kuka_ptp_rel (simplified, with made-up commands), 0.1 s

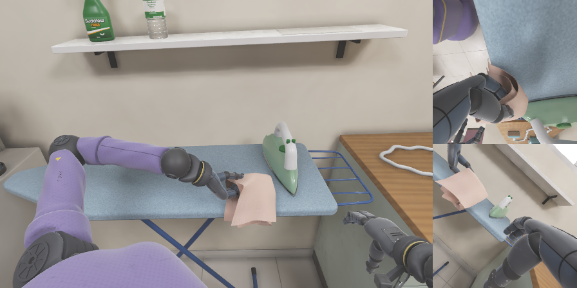R joints 107 43 -89 106 -106 34 -158, 612 -74 929, 24 30 -92, 59 71 38, 83, tips 17 -11 104, 26 92 106, 7 92 106. L joints -47 110 69 133 67 -46 -108, 561 239 968, 96 -26 -8, 16 33 93, 0, tips 17 -32 107, 26 -48 108, 7 -48 108. Torso joints 183. Camera 143 -130 1420, 58 63 -51, 72 -70 -5

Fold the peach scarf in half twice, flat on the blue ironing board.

L: GRIP(0.0)
